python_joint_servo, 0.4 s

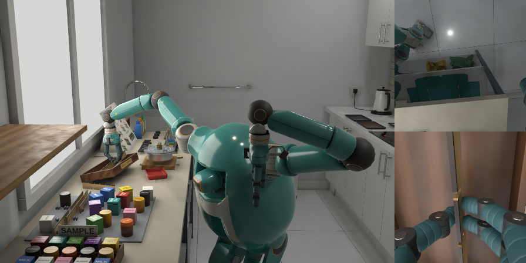R joints 80 128 -106 71 -50 73 2, 153 -751 78, -5 7 -100, -59 80 9, 0, tips 0 -8 145, 12 8 146, -12 8 146. L joints 126 117 -71 129 -53 109 88, 267 358 273, 0 0 -100, 76 65 0, 126, tips 0 75 145, 12 -74 147, -12 -74 147. Torso joints 442. Base. Camera 1132 1156 722, -61 -76 -23, -78 62 0
right.servo_j([1.389, 2.240, -1.847, 1.235, -0.879, 1.271, 0.041])
right.gripper.move(0.000)
right.move_thumb(0.000, -0.008, 0.145)
right.move_index(0.012, 0.008, 0.146)
right.move_middle(-0.012, 0.008, 0.146)
left.servo_j([2.203, 2.037, -1.235, 2.260, -0.922, 1.910, 1.529])
left.gripper.move(0.126)
left.move_thumb(0.000, 0.075, 0.145)
left.move_index(0.012, -0.074, 0.147)
left.move_middle(-0.012, -0.074, 0.147)
torso.move(0.442)
base.move(0.000, 0.000, 0.000)

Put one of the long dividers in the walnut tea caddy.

right.servo_j([1.385, 2.249, -1.847, 1.257, -0.881, 1.257, 0.048])
right.move_thumb(0.000, 0.014, 0.132)
right.move_index(0.012, -0.009, 0.138)
right.move_middle(-0.012, -0.010, 0.137)
left.servo_j([2.201, 2.039, -1.238, 2.260, -0.924, 1.909, 1.524])
